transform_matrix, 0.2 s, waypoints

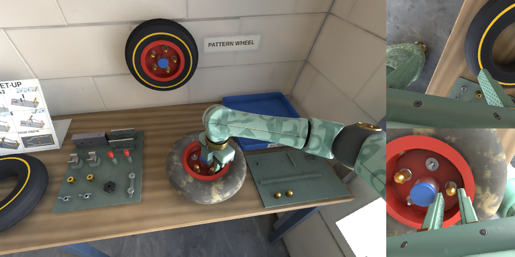R 439 -131 128, 1 0 -100, -88 -47 -1, 24. L 317 553 201, -1 0 -100, 98 18 -1, 96. Base. Head -9 47. Camera 110 -12 675, 67 -10 -73, -15 -99 0
right matrix: 0.473 -0.881 0.008 0.439 -0.881 -0.473 -0.004 -0.131 0.007 -0.005 -1.000 0.128; gripper: 0.024
left matrix: -0.175 0.985 -0.006 0.317 0.985 0.175 -0.001 0.553 0.000 -0.006 -1.000 0.201; gripper: 0.096
base: 0.000 0.000 0.000
head: -0.151 0.822

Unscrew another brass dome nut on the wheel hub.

right matrix: 0.476 -0.880 0.009 0.439 -0.880 -0.476 -0.003 -0.131 0.007 -0.007 -1.000 0.129
left matrix: -0.166 0.986 -0.005 0.317 0.986 0.166 -0.002 0.554 -0.001 -0.006 -1.000 0.201
head: -0.154 0.821
